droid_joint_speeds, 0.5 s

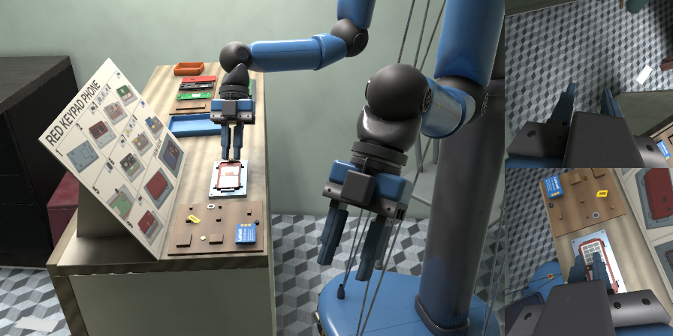R joints -16 4 95 30 -76 -55, 495 14 73, 21 56 -80, 94 -35 0, 15. L joints 42 0 118 0 -83 0, 425 525 171, 43 38 -82, 67 -75 0, 43. Torso joints 835. Base. Camera 608 967 592, -14 -85 -50, -98 20 -6

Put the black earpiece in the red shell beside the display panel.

[0.26, 0.02, -0.20, 0.15, -0.11, -0.53, 0.86, 0.00, 0.00, 0.00, 0.00, 0.00, 0.00, 0.54, 0.000, 0.000, 0.000, 0.000]
